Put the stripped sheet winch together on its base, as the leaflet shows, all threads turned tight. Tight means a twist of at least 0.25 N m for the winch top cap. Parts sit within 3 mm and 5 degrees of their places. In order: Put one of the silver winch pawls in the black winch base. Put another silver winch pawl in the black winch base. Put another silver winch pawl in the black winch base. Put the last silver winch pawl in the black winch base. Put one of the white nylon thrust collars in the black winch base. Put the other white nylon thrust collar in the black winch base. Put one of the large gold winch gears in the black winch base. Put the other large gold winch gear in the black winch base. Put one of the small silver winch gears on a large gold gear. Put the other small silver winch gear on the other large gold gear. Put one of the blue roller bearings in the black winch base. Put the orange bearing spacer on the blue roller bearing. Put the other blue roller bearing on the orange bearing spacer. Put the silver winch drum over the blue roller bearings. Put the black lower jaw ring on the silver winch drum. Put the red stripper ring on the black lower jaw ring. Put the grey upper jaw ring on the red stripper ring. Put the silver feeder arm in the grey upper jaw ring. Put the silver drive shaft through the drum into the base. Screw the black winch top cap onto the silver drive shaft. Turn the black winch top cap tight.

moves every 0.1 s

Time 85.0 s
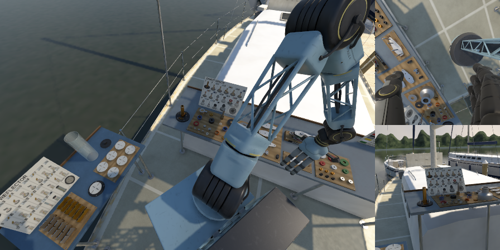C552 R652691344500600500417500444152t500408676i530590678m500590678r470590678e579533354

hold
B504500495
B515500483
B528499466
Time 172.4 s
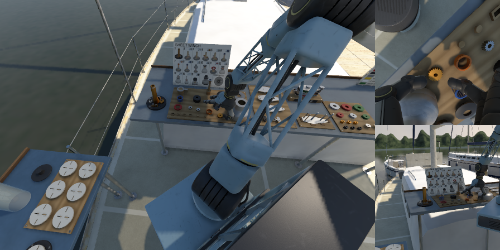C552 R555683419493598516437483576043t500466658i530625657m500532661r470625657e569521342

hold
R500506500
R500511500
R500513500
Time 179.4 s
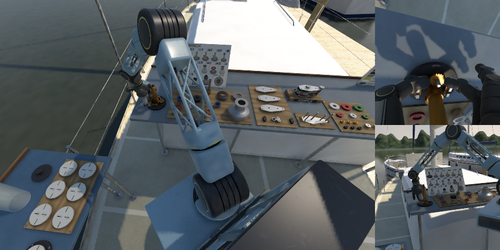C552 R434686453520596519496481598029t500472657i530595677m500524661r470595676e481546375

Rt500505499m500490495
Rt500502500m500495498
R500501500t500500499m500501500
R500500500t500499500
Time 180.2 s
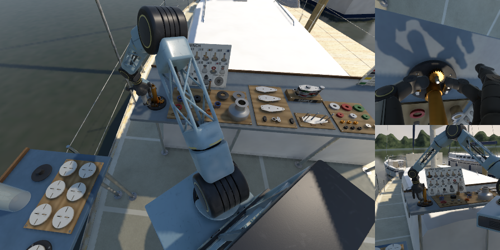C552 R435682453520596519496481598033t500470657i530596676m500527661r470596676e483544373

R500459500t500496501i500519489r500520488e512482488
R500451500500499500500i500516489m500503499r500519488e514480486
R500448500500498500500i500513490r500514490e515479484
R502453500500494500500i500511492e515480485
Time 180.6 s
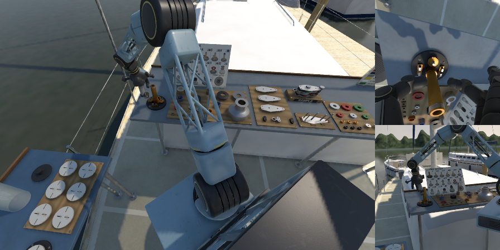C552 R435662453520596520494481598041t500466658i530617663m500531660r470618662e488535367

R505462498500489499500r500506495e516482486
R513472496499486499500i500504497
R522479494499485500500
R535487492499481500500
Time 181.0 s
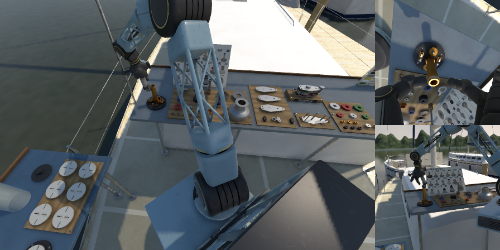C552 R440649452516596523475481595042t500466658i530625657m500531660r470624657e497527360

R544494488499476500500
R547500488499474501500
R543504489499475501500
R539507490499476500500
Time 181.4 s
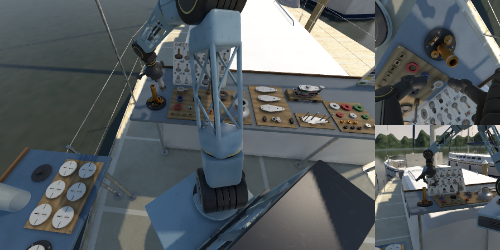C552 R459648447506596527442482579042t500466658i530625657m500531660r470624657e513518352

R536508491499477500500
R534508491499478500500
R532509492499479500500
R531510493499479500500
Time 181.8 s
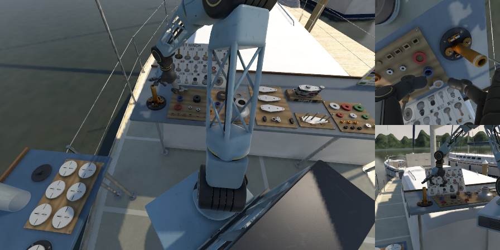C552 R473652443497596526419482555042t500466658i530625657m500531660r470624657e527515348

R531511493499479500500
R531512493499479500500e529501499
R530512493499479500500e524501498
R530513492499479500500e522502499
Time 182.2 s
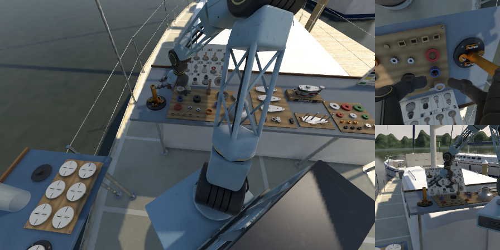C552 R485657440490597524406483531042t500466658i530625657m500531660r470624657e539516347

R532515492500479499500e522503500
R534517493500478499500e523505502
R534518492499477500500e529508505
R536522492499476500500
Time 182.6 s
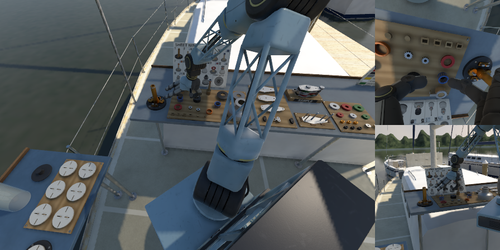C552 R501665436482597518402483494042t500466658i530625657m500531660r470624657e550518348

R539525491499476499500
R536528492500479499500
R529527493500483500500
R519525495499488500500
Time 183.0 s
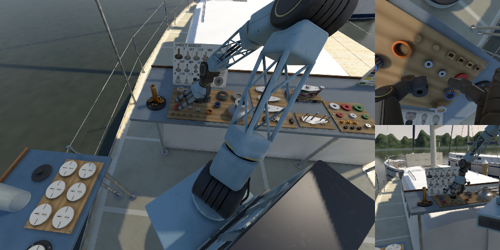C552 R515676432478597511408484463042t500466658i530625657m500531660r470624657e567526353

R512522497499493499500
R505514499500496499500
R501505499
hold
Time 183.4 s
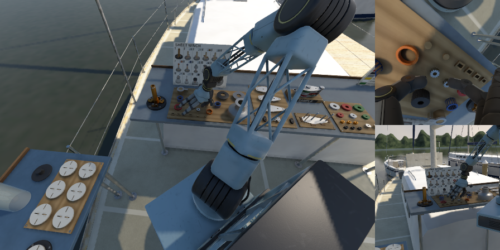C552 R519683432478597509411484456042t500466658i530625657m500531660r470624657e571531356

hold
hold
R500500500
R500503500t500504500m500497500
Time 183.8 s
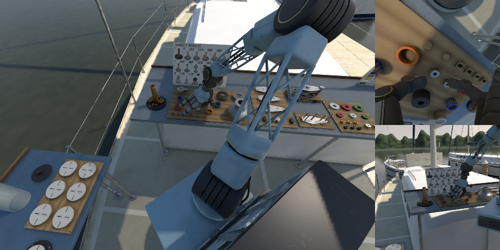C552 R519683432478597509411484457042t500466658i530625657m500531660r470624657e571530356

R501509501t500506500m500495500
R501513501
R501514501t500501500m500499500
R500512500t500502499i500498502m500496499r500497503
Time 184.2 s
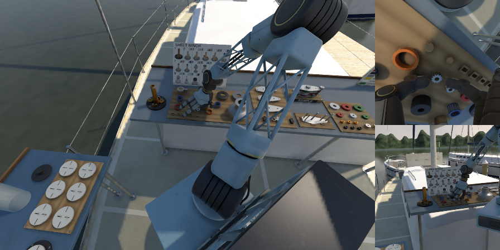C552 R519688432478597509411484457033t500471658i530625657m500527660r470624657e571533359

R500508500t500500499i500500499m500498500r500501500
R500505500i500500499r500501500
Rt500503499i500498501m500495498r500498502
Rt500499501i500503497m500500501r500500499
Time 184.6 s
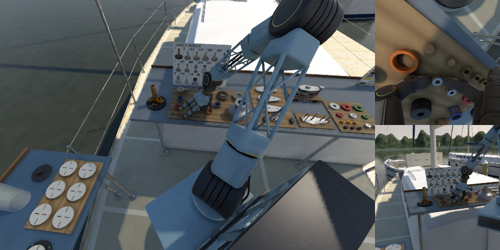C552 R519690432478597509411484457029t500472657i530619662m500524659r470624658e571534361

Rt500500501
Ri500505496m500503501r500502498
Rt500502501i500506495m500497500r500503497
Rt500505501m500495500r500504496
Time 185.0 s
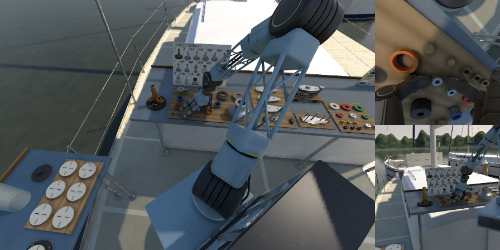C552 R519690432478597509411484457027t500473657i530623659m500523660r470621660e571534361

Rm500495500
Rt500504500m500495500
Rt500499500m500499499
Rt500501499i500498501m500495498r500503497
Rt500503498i500494505m500491496r500499501
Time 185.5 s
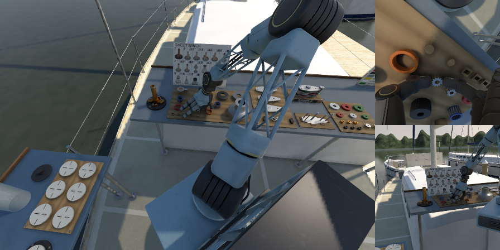C552 R519690432478597509411484457021t500476658i530624658m500520660r470619662e571534361

Rt500505497i500491507m500490495r500495504
R500500500i500493506r500494505
R500499500t500507497i500495503m500490496r500493505
R500498500i500497502r500494504
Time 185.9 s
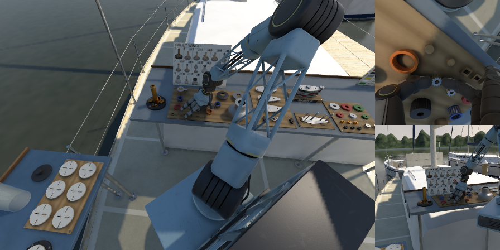C552 R519690432478597509411484457019t500476657i530612668m500518659r470614666e571534361

R500496500i500496502
R500492500500501500500i500494504r500500499
R499485500
R496477501500503500500i500495503r500504498
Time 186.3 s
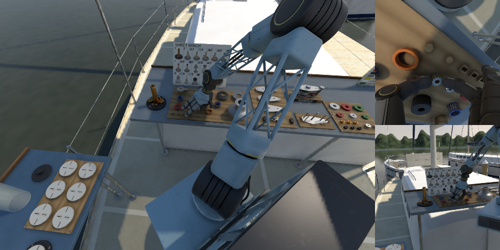C552 R519686432478597509411484457019t500477658i530605672m500518660r470603673e571532358

R490467502500509500500i500498501
R480460504500514500500
R468457505500519501500i500499500
R461460507500522501500i500498501r500499501
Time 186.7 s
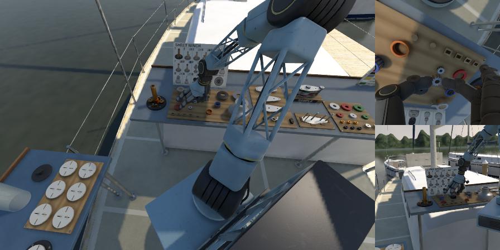C552 R511670434480597514404484476019t500477658i530602673m500518660r470608670e560522350

R459467508500522500500
R460473509500521500500i500497501
R462478509500520501500r500501500e468491494
R464482507500519501500e472495497
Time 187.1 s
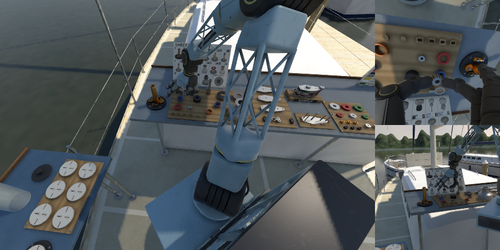C552 R495658437485597519401483504018t500477658i530599674m500518660r470607671e542515345

R465484507500519500500i500496502e470496498
R464485507500519500500e468497499
R464487508500519501500
R466489507500519501500
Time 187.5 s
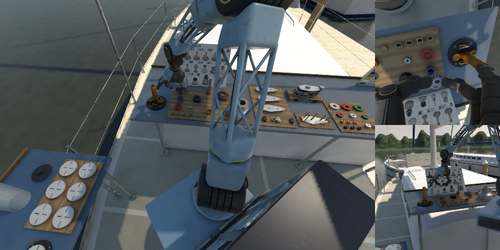C552 R478651441491597523408483536018t500477658i530595676m500518660r470607671e529513345

R465490508501519500500
R463491508501519500500
R461493508501520500500
R461495509500521500500
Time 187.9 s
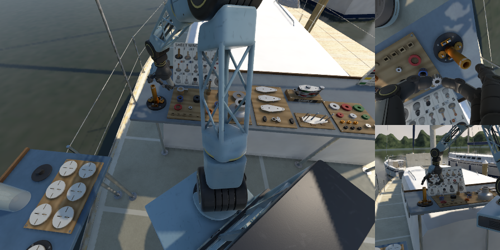C552 R462647444498597525423482561018t500477658i530595677m500518660r470607671e515515346

R458497510500521500500
R457500511501522501500
R455504511501523501500
R454510511501523500500
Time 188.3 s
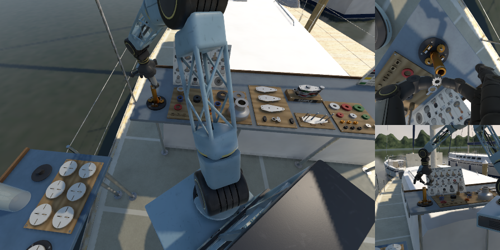C552 R446646448504597525444482581018t500477658i530595677m500518660r470607671e500521352

R458518512501521500500
R468525510501518500500
R482531507501516500500e474523518
R492537505501516501500
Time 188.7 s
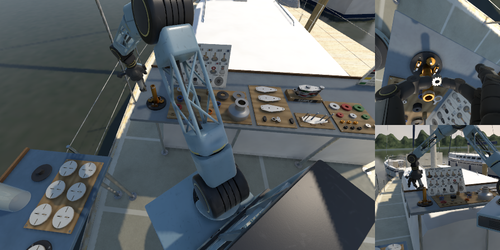C552 R430657453513597522474482595018t500477658i530595677m500518660r470607671e485532361

R502539504501515501500
R509538501500513500500
R513532499500510500500
R512526499501506500500
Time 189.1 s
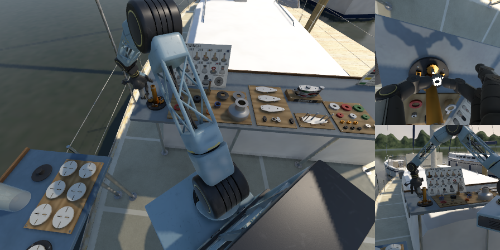C552 R433673454517597519494482598018t500477658i530595677m500518660r470607671e478539366

R509516499501503500500
hold
hold
hold
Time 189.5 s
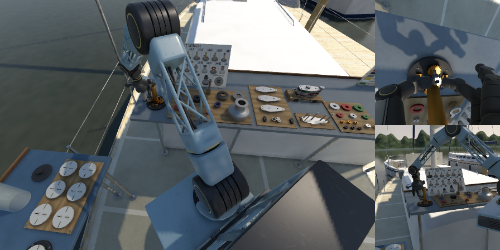C552 R435678454518596520496481598018t500477658i530595677m500518660r470607671e477540366

hold
R500502499
R500504499
R500505499
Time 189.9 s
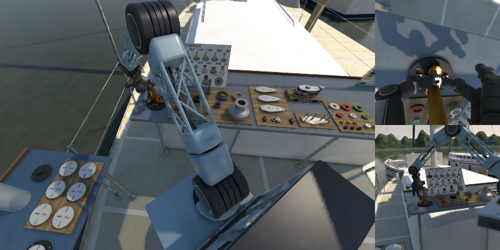C552 R435678453518596520496481598018t500477658i530595677m500518660r470607671e477541367

R500505500
R500505500
R500506500
R500509499500500499500
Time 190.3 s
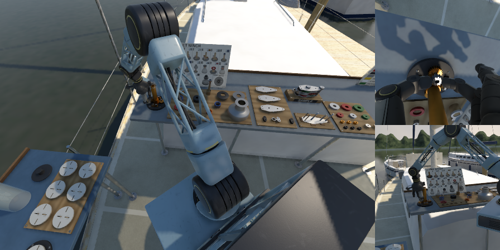C552 R435681453518596520496481598018t500477658i530595677m500518660r470607671e476542367

R500510500500500497500
R500507500
hold
hold
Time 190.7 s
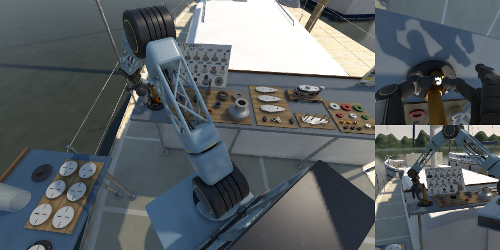C552 R435684453520596520496481598018t500477658i530595677m500518660r470607671e474544368

R500500500
Rt500505497m500493497
Rt500502499m500498499
R500499500t500499500m500501500r500501500
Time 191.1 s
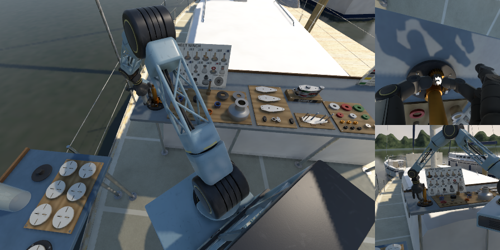C552 R435684453520596520496481598018t500477657i530595677m500519660r470607671e474544368

hold
R500497500t500498500m500501500
R500489500t500498500m500502500r500500501
R500479500t500496500i500510495m500505500r500506496
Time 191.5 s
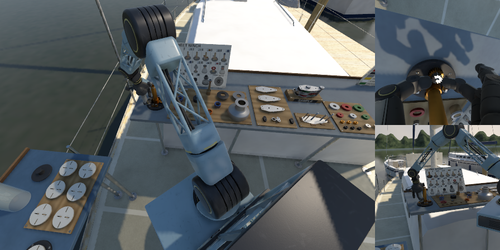C552 R435682453520596520496481598021t500475657i530595677m500520660r470608670e475543367

R500467500t500496500i500517491m500506500r500510492
R500457500t500498500i500521487r500509494e514483489
R500450500499497500500i500518487r500514489
R502449500499493499500i500510492
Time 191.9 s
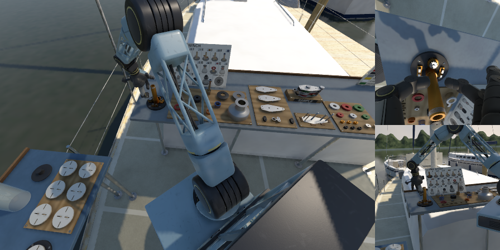C552 R434667453520596520495481598029t500473657i530614666m500525660r470613667e480535362

R505457499500489500500i500508493r500509492
R510466497500485500500
R521474495499481500500r500503497
R530481492499479500500
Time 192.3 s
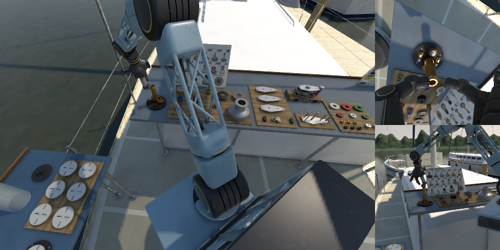C552 R438649452516596523476481595030t500472657i530624658m500526660r470623658e490526355

R538489491499476500500
R541496490499474500500
R541500490499473500500
R537503491499475500500
